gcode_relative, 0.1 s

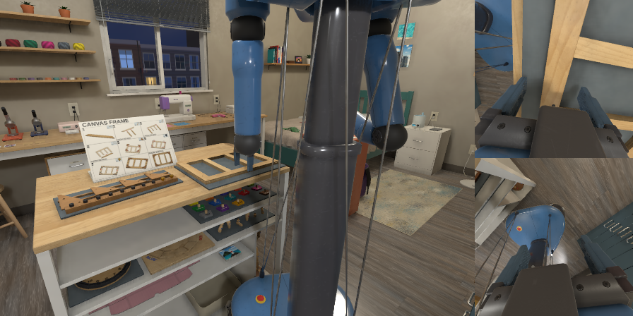R 235 -205 115, 0 0 -100, 0 -100 0, 94. L 363 189 43, 0 0 -100, 86 50 0, 94. Base. Camera -805 353 472, 94 -11 -31, -12 -99 -1

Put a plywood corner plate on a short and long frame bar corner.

T2 G91 G1 X0.0 Y0.0 Z11.1
